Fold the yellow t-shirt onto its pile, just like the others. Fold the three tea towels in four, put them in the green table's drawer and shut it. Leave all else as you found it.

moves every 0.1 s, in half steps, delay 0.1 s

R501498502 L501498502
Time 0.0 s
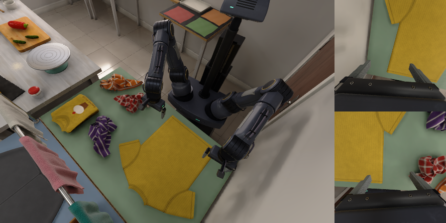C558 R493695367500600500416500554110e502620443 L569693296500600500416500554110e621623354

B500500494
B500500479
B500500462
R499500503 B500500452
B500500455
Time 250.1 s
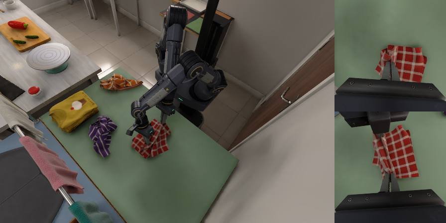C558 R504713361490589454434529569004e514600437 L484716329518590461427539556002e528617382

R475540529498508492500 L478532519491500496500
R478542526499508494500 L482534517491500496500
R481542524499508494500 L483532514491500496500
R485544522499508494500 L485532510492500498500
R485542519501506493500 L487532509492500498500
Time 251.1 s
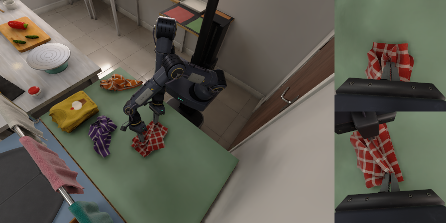C558 R495731369493587452445537575004e505607427 L476731336525584451429550550002e515630390

hold
hold
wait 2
Re482500501
hold
Re476500502
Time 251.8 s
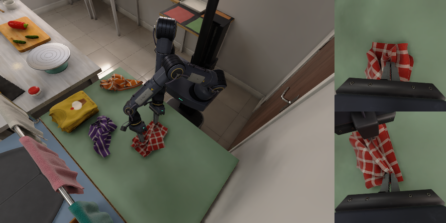C558 R495731369493587452445537575004e503607427 L476732336525584451429550550002e515630390

hold
Re475502504
hold
Re471502502
R505500504e469502501
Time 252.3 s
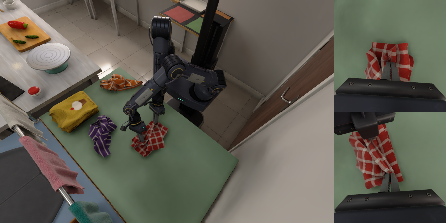C558 R495731369493587452445537575004e498607427 L476732336525584451429550550002e515630390

Re465504503
Re466506505
Re459508504
Re450510504
Re439516506
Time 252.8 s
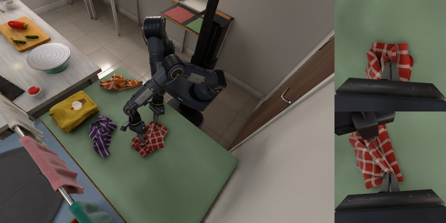C558 R495731369493588452445537575004e487609429 L476731336525584451429550550002e515630390

R505502504e430522509
Re421530509
Re416536509
Re413546511
Re414554513
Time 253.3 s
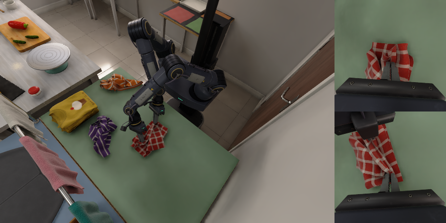C558 R495731369493588452445537575004e467616431 L476731336525584451429550550002e515630390

Re412564514
Re416570513
Re441554509
hold
hold
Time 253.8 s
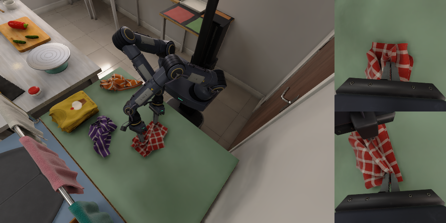C558 R494731369493588452445537575004e452629434 L476732336525584451429550550002e515630390

hold
hold
R515484494496498493500 L508484489495500496500
R524466485493496488500 L516470484492500493500
R530456479490494485500 L522462481490500490500
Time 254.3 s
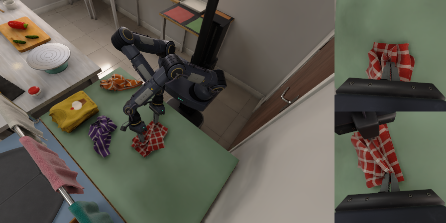C558 R496728367497586450445541573004e451628435 L478729335527582450431553549002e515629391

R529456478490494485500 L522462481490502490500
R528456476488494486500e492494518 L522464481490500490500
R528454476488494486500e493496517 L523464483490500490500
R528454476488494486500e494496515 L524466485489500488500
R528456476488496486500e497496511 L524466482490500490500
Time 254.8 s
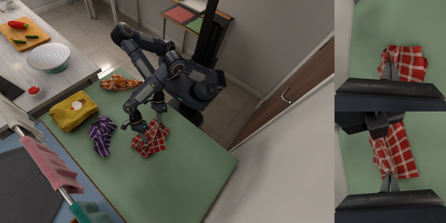C558 R503717362509581442447554566004e450625440 L483720331534574442436563544002e516626394

R530462472489496488500e498500501 L524472482493500490500
R534466470490498490500e502504492 L527474479493500492500
R536470469491500491500e506508485 L527478479493500492500
R537474468491500491500e506510481 L530480479493500492500
R537474468493500490500e506510481 L530482479493500492500
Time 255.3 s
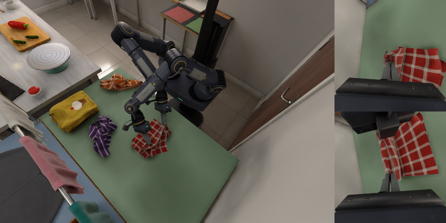C558 R511709354517575436452563561004e451626438 L489714326539568438441570540002e518624394

R535476472493500490500 L527482479494500494500
R523482483493500492500 L517488486494500494500
R507490496493500495500 L507490496495500496500
R489498513495500496500 L491496509495500496500
R473506526495500496500 L483502518496500497500
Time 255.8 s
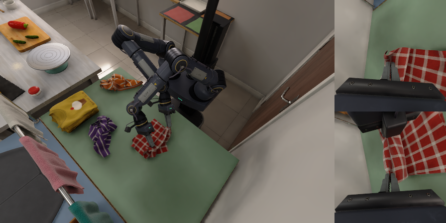C558 R515705351522570432456569557004e451627437 L492712323543563435445575537002e517624395

R465508532 L477506524496500497500
R466510534498500496500 L475506525
R469514531 L477510524499500498500
R469520531499500498500e467524532 L477514521499500498500
R471528527 L479520520
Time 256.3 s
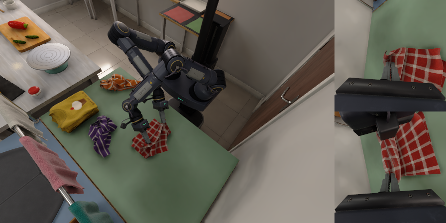C558 R506709359523569431457571556004e443630446 L486714329544561434446576536002e513629398

R473532526 L479524520
R476534522 L483526518
R477536524 L484526518
R477538524 L484528516
R477538521 L484528516
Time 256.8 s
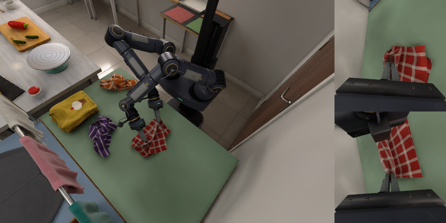C558 R499718365523568431458571556004e436638451 L481721333544561434446576535002e509635400

R483540518501500502500 L487530514501500502500
R486544517502500504500 L491532512502500504500
R487546514502500504500 L490534510503500505500
R489544513504500503500 L491532509
R493526508 L496520505
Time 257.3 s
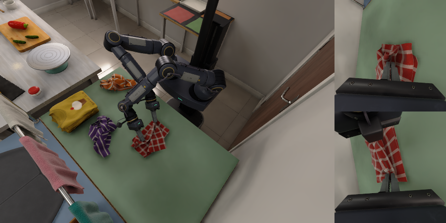C558 R494729369522570432456569557004e431648453 L477730336543563435444575536002e506642400

R499508503501500502500 L501508502501502502500
R503500501
hold
hold
hold
R504500500e495510503 L504498498
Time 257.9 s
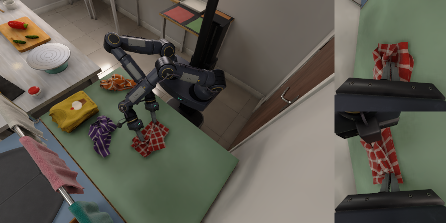C558 R494731369521570432455569557004e431649453 L477731337542564435444574537002e506642400

Re495512503 L504498495
R504500500
hold
hold
R503498501
R502498504500500500510 L499498503500500500510
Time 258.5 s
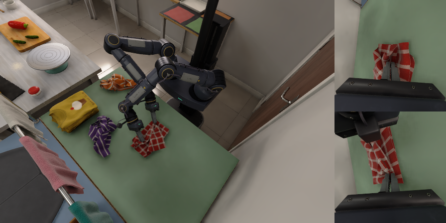C558 R494731369521570432455569557004e430651453 L477731336542564436444574537002e506642400

R502500508500500500503 L496500505500500500505
R499500512500500500506 L492502507500500500507
R500502513 L491502505
R496500514 L490502507504500503511
R496500518500500500511 L485500510507500510500
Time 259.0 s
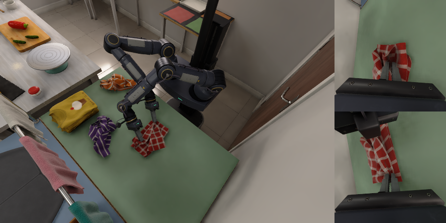C558 R494731371521570432456569557005e429651455 L475731338542565436444574538004e506643400

R494496522500500500519 L482496512511500512520
R492496523 L482496512512498514500
R488496525 L478494514513498516500
R486490528 L474492519515500519500
R480486531 L470490521517502518500
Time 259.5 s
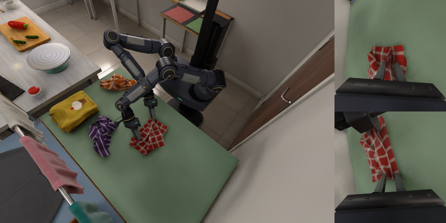C558 R491730377522570432456569557024e428648462 L469730341533576444435561545024e508639397

R480484534 L471488522517500518500
R474480539505498504504 L476482515518500517504
R464468551514496508500 L487468500522502515500
R459462554518496513506 L496460488524502514506
R465464549518498513500 L499464489520502512500
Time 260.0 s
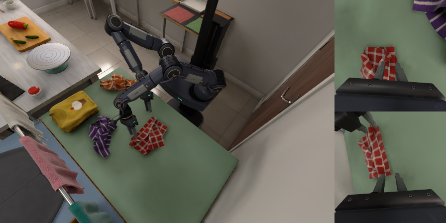C558 R482724389519576438451562561030e438625472 L463724343520589459428542555030e514631390

R471472543515498510500 L500472491516502509500
R471472539514498508500 L498472492515502508500
R472472533512498509500 L500474491514502508500
R474470528510498510500 L499476494514502508500
R476476531509498509503 L499476494513502507500
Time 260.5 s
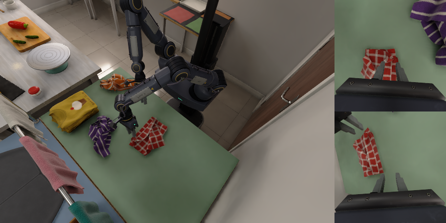C558 R474716398513584447445551566030e466600470 L462718341513595471426529561030e520626383

R472476536512498509504 L499474494514502508504
R462468548517498511500e569468522 L498466492519502510500
R461464550518498513500 L499462489520502512500
R474478537514500508500 L501474493513500507500
R490492515
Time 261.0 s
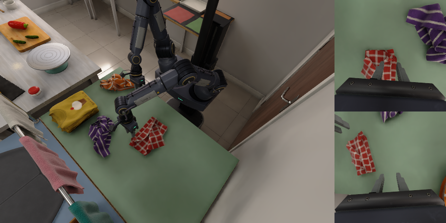C558 R466709408507590457440538571034e481593476 L462710339505599484425514565034e526624376

hold
hold
hold
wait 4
L501500502
hold
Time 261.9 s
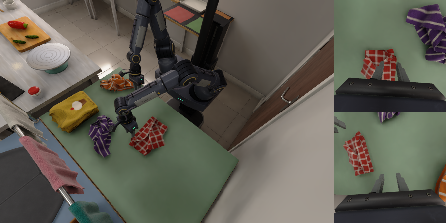C558 R466709408507591458440537571034e482593476 L462711339505599484425515565034e526624376

hold
hold
L507508496512504509500
L509518491523508517500
L513522486528508521500
L511522487528510521497
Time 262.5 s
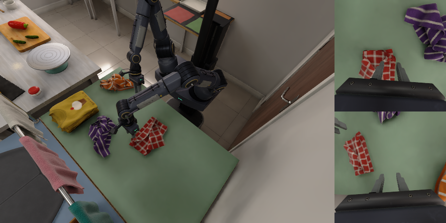C558 R466709408507591458440537571034e482593476 L462713338498600494427502568034e531624368

L511520487528510521500
L512520489529508521500
L512520489529508521500
L510518490528508521500
L511520487528510521500
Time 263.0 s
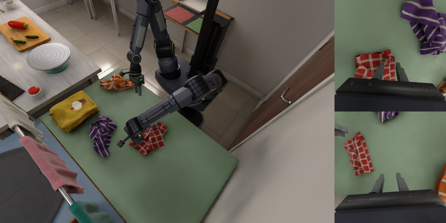C558 R466709408507591458440537571034e482593476 L465719335480596519435472570031e541630354

L511520487528510521500
L510522490527508520500
L508526493527508520500
L504534495523508517500
L503542496519508515500
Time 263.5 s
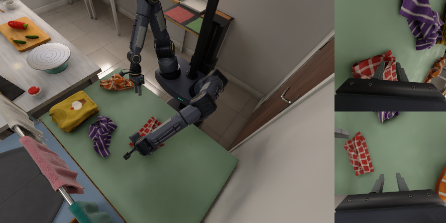C558 R466709408507591458440537571034e482593476 L467725332466584543448445565031e548644342

L501528502
L501510502505502504500
hold
hold
hold
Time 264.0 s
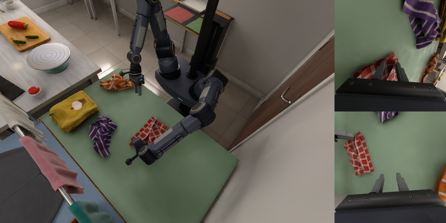C558 R466709408507591458440537571034e482593476 L467730331463579550453438563031e548649340

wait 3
L502498504
L498500513
L493500524
L489500531
L489498531500500500489
L495500521
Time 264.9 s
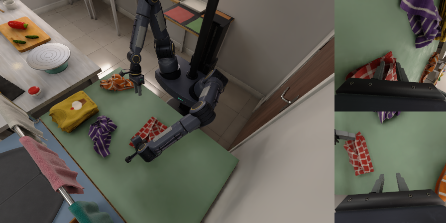C558 R466709408507591458440537571034e482593476 L465730336463579549453438563031e548647341

L497500511500500500479
L500502504
L499502503500500500486
L500502504
hold
